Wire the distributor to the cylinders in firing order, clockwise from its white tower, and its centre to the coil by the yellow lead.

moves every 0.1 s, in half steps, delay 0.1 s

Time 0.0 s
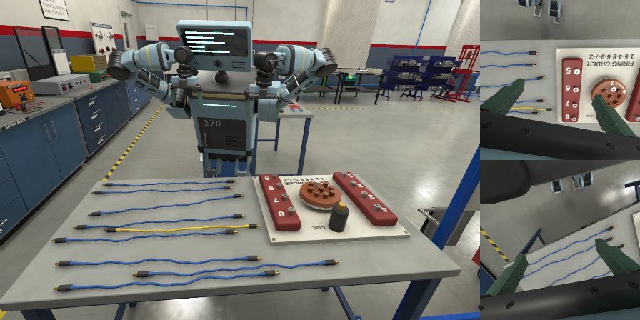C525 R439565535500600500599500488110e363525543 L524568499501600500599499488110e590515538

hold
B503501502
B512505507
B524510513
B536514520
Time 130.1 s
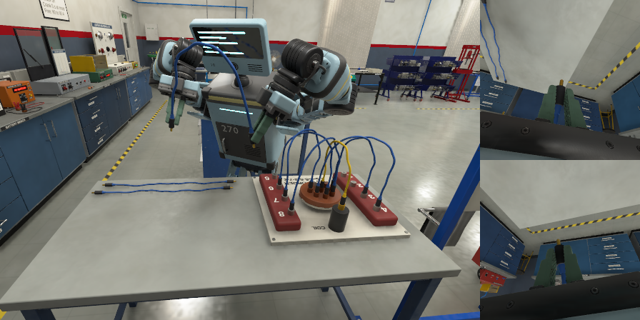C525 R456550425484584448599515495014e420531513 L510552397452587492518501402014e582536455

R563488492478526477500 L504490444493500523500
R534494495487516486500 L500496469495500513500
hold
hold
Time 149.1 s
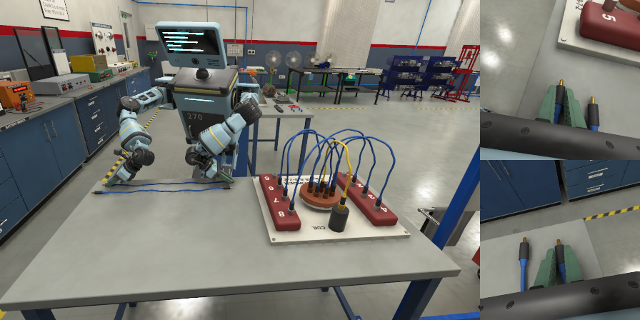C525 R355644486422562491489500599015e362576549 L494646502578562508510500400014e510565514

R512432502495508470500 L498430499485486528500e564436511
R530426507493514453500 L505422498477480540500e597430521
R563422512491516444500 L522418493473476549500e632432537
R596420518491516444500e467452521 L539418491472476551500e650442553
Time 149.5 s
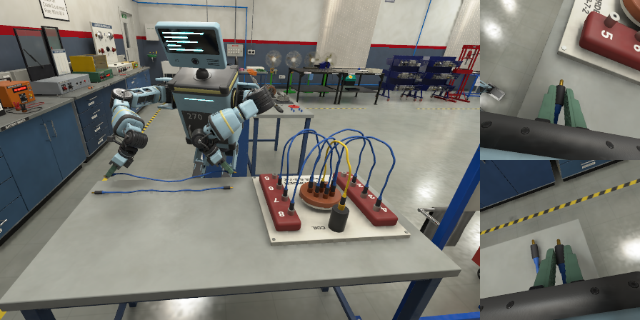C525 R360630486440580493497506600015e354566552 L494631501561579506522490403014e523553516

R618432525492514446500e486462511 L555430490473478547500
R628438526492514451500 L561438486476480542500
R635448527493514456500 L564448486478482538500
R635458527494512459500 L565454487480482535500
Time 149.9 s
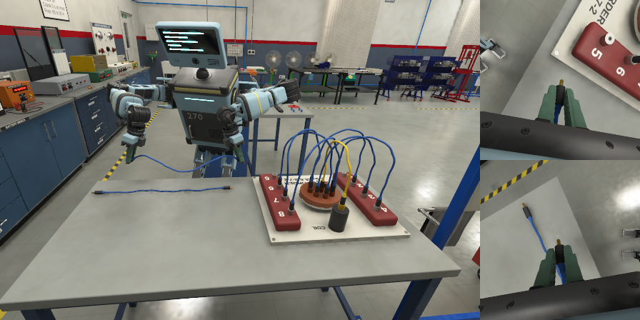C525 R382617491470595492509511599015e349558555 L504617500533594498540484410014e554545530

R639462527495510461500e518494491 L569460488481484533500e607546585
R639462527495510461500e523494490 L572462488482484531500e593558586
R641464528494510463500e527498487 L574466488482484531500e579556586
R638468529494508463500e530504486 L572466488482484531500
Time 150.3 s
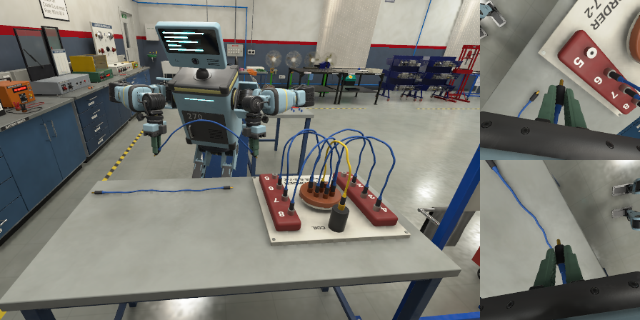C525 R415607498500599489521511597015e353556553 L520608497507599484557483419014e577553548

R638470529494508463500e535506484 L570468487482486531500
R639472527494510463500e540508483 L572472488483486529500
R641474528494510463500e545508483 L572474488482484531500
R641476528494510463500e547512484 L573476486482484531500
